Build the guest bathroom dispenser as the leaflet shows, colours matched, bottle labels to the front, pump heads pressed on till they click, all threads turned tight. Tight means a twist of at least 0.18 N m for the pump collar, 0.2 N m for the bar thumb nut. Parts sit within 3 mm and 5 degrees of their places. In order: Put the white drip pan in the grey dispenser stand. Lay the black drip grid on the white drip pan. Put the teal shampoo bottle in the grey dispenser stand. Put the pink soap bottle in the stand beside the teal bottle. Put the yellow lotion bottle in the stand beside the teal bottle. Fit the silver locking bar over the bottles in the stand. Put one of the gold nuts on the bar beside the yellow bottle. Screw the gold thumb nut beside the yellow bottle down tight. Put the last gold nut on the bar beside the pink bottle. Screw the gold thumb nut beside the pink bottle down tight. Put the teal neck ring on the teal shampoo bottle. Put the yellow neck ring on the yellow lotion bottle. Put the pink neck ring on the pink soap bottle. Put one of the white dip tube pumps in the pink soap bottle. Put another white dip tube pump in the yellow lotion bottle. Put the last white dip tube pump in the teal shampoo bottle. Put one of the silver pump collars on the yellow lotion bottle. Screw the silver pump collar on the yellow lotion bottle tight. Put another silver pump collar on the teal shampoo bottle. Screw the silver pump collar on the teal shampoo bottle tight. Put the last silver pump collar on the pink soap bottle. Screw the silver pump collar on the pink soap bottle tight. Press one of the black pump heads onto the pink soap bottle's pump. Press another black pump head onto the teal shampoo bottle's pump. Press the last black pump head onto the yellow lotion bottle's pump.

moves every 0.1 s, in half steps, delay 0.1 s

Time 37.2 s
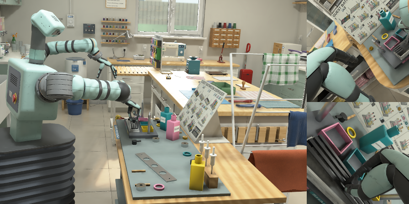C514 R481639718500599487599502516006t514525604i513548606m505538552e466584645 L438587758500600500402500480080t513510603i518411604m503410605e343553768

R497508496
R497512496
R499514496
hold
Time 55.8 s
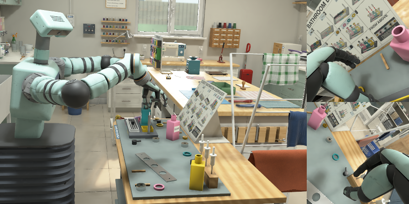C514 R502587598500600500588500548014t513521604i513558605m505536562e439561528 L514614704499600503411500455075t513505605i520417606m506417606e437566748

L570510425497466496500
L561510432497468496500
L549512445497474496500
L529520467499484496500
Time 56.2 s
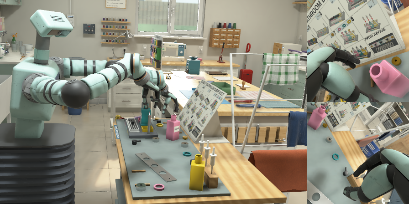C514 R502587598500600501588499548014t513521604i513558605m505536562e439561528 L529617688499600500425499434075t513505605i520417606m506417606e450569720

L510524488
L502518500499498496500
hold
hold
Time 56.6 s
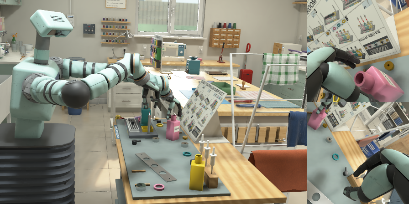C514 R502587598500600501588499548014t513521604i513558605m505536562e439561528 L532621685500600500428500430075t513505605i520417606m506417606e451572709

hold
L496512501t500498500i500502500m500502500
L494528503t500496500i500504500m500504500
L495532505m500504500
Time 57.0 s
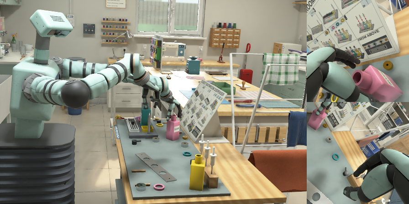C514 R501587598500600501588499548014t513521604i513558605m505536562e439561528 L532624685500600500428500430073t513503605i520419606m506418606e451573709

L497526505t500496500i500504500m500504500
L496514503t500496500i500504500m500504500
Lm500505500
Lt500497500i500504500m500505500
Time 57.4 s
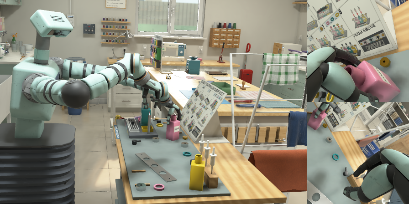C514 R502587598500600501588499548014t513521604i513558605m505536562e439561528 L532629685500600500428500430062t513498605i520424606m506423606e451576709

Lt499497500i500504500m500505500
Lt499497500m500505500
Lt500497500i500504500m500505500
Lt500497500i500504500m500505500
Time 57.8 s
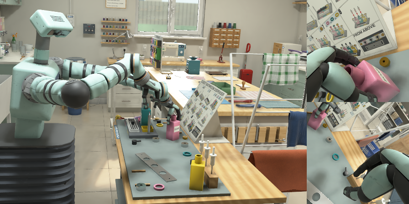C514 R502587598500600501588499548014t513521604i513558605m505536562e439561528 L532629685500600500428501431054t512495605i520428606m506429606e451576709

Lt500497500i500504500m500505500
Lt500497500i500504500m500506500
Lt500497500i500505500m500501500
Lt500502500i500505500
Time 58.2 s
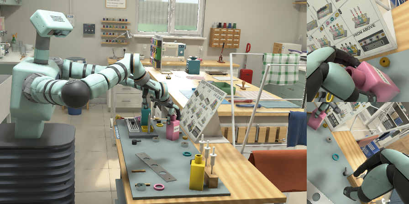C514 R502587598500600501588499548014t513521604i513558605m505536562e439561528 L532629685500600500428501430048t513493605i520432606m506433606e451576709

Lt500500499i500501500m500502500
Lt500492499i500503499m500506498
Lt501482499i499506499m500509498
Lt501479498i499508499m499510497
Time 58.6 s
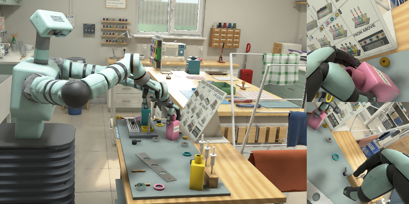C514 R502587598500600501588499548014t513521604i513558605m505536562e439561528 L532629685500600500428500430046t513494604i520434605m506435605e451576709

L496494503i499508499
L496480503t501479497i499510498m499512497
L496466501e501480496
L496464501e501478496
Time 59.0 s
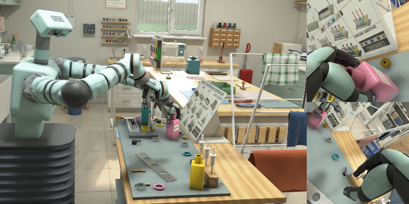C514 R502587598500600501588499548014t513521604i513558605m505536562e439561528 L532626685500600500428500431045t513492604i520435605m505435605e451575709

L496466503
L496478503
hold
hold
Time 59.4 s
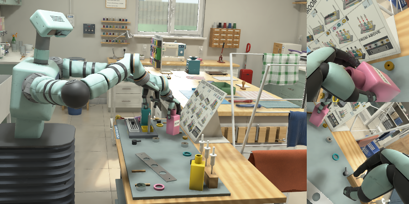C514 R502587598500600501588499548014t513521604i513558605m505536562e439561528 L532621685501600500428500430045t513492604i520435605m505435605e451571710

L496496503
hold
hold
L494496503
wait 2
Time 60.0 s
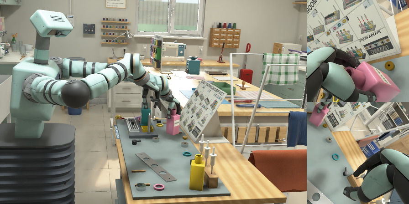C514 R502587598500600501588499548014t513521604i513558605m505536562e439561528 L532621685501600500428501430045t513492604i520435605m505435605e451571710

hold
L490486510500510500500
L483478517500520500500t500479497m500511497
L479472528500528500500
L477468532500534500500
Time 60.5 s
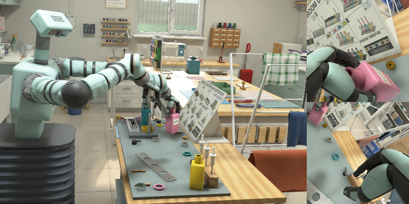C514 R502587598500600501588499548014t513521604i513558605m505536562e439561528 L530619687501600501421501438044t513492604i520435605m505435605e450569720

L475466533500536500500
L475464533500536502500
L475464533500536502500
L475464533500536502500
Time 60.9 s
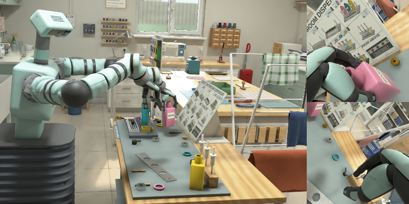C514 R502587598500600501588499548014t513521604i513558605m505536562e439561528 L525611694501600501408501462044t512492604i520435605m505435605e444566736

L475466533500536502500
L475466533500538500500
L475464533498538500500
L475466533498536502500
